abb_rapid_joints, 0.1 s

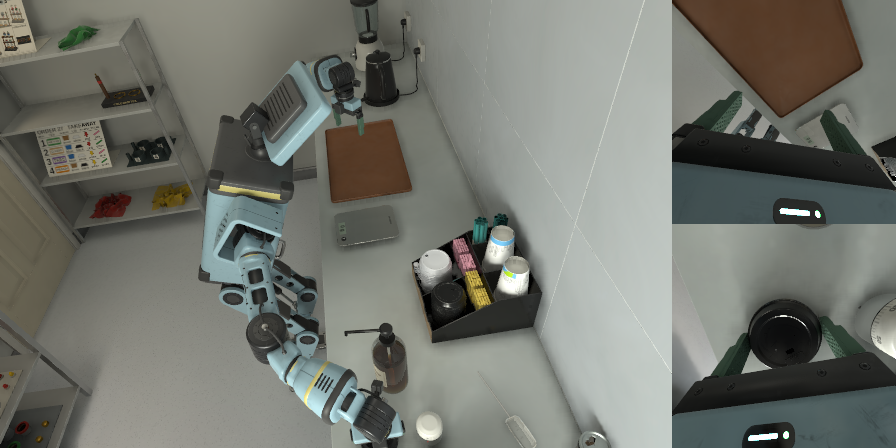R joints 74 85 -55 48 -81 93 -131, 330 -749 18, -1 21 -98, 100 5 0, 95. L joints 140 61 -86 119 115 -106 103, 380 282 248, 1 0 -100, 64 -77 1, 110. Torso joints 435. Base. Camera 367 -1182 1165, -5 72 -69, 99 -7 -15
T_ROB_R: MoveAbsJ [74.2,84.8,-54.5,48.3,-81.2,93.0,-130.8], vmax, fine, tool0;
T_ROB_R: g_MoveTo 94.7;
T_ROB_L: MoveAbsJ [139.8,61.1,-85.8,119.5,115.1,-106.4,102.6], vmax, fine, tool0;
T_ROB_L: g_MoveTo 110.0;
Set_torso [435.0];
Set_base [0.0,0.0,0.0];

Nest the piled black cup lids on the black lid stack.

T_ROB_R: MoveAbsJ [54.5,83.8,-30.4,48.1,-85.6,95.4,-130.4], vmax, fine, tool0;
T_ROB_R: g_MoveTo 92.9;
T_ROB_L: MoveAbsJ [139.6,61.2,-85.9,119.7,115.0,-106.2,102.6], vmax, fine, tool0;
Set_torso [436.3];
